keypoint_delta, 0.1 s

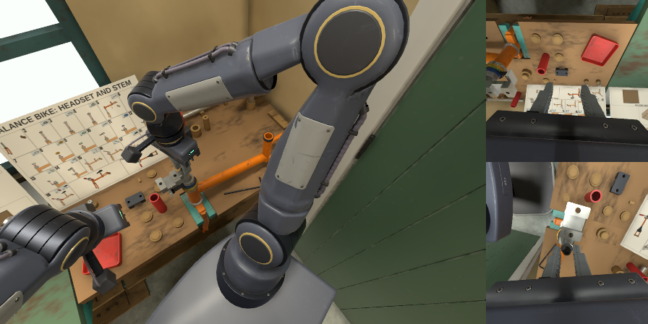R -153 500 315, 0 100 -1, -82 0 58, 20. L -286 489 159, -21 90 37, -86 0 -50, 45. Base. Camera 1512, 0 83 55, 100 0 0

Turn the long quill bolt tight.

R499500500508500516495500483 L500500500 B500500500
